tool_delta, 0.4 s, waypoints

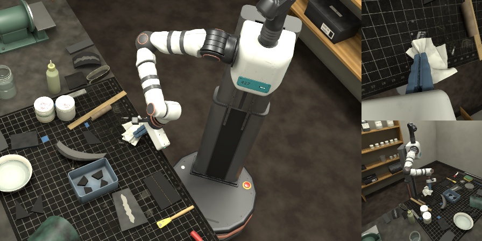R 22 1540 1043, -52 85 5, -51 -36 78, 2. Camera 1588, 10 80 59, 99 -12 0

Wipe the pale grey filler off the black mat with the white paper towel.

R509547476474500491498
